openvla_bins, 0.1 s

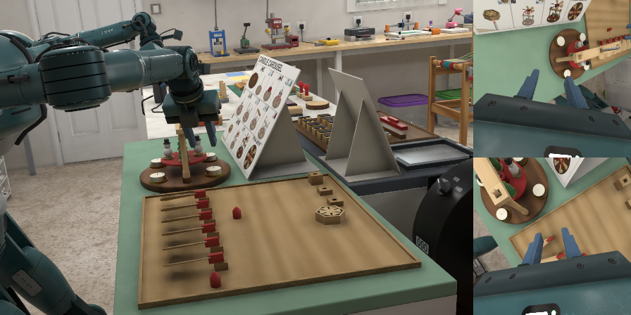R -74 -37 1153, 18 70 69, 98 -5 -21, 36. L -199 -211 1540, 38 90 -21, -35 -7 -93, 48. Base. Camera 450, -8 -95 -29

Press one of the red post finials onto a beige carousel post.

135 141 115 134 135 130 83 128 128 128 128 128 128 112 128 128 128
